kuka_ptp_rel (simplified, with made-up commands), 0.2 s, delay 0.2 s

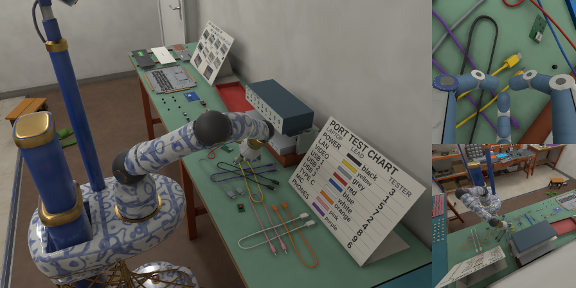R joints 45 53 59 105 -14 44 -13, 505 119 854, -5 55 -83, 91 37 19, 16, tips 0 -16 133, 14 8 132, -14 8 132. Torso joints 474. Base. Camera 26 -916 1722, 27 77 -57, 94 -35 -3

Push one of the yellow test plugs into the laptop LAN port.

PTP_REL {A1 -1.30, A2 1.33, A3 -1.39, A4 0.41, A5 -0.75, A6 -3.03, A7 0.07}
GRIP(16.2)
